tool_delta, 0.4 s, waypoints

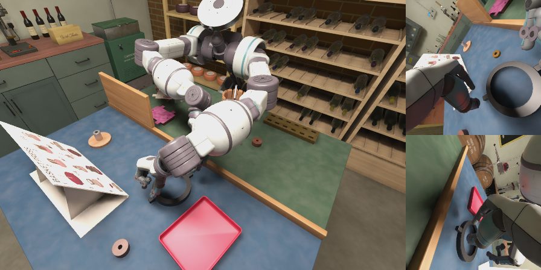R -40 585 477, -47 81 -34, 53 -5 -85, 16, tips 22 32 153, 23 84 155, 9 55 93. L -179 585 366, -24 94 -24, 73 1 -68, 15, tips 21 -33 153, 23 -83 155, 9 -54 92. Base. Camera 660, 1 67 74, 100 -1 0

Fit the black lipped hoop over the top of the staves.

R529501544500500500496t500504500i501496500m500500500 L513502548500500501493t500494500i500506500m500501500
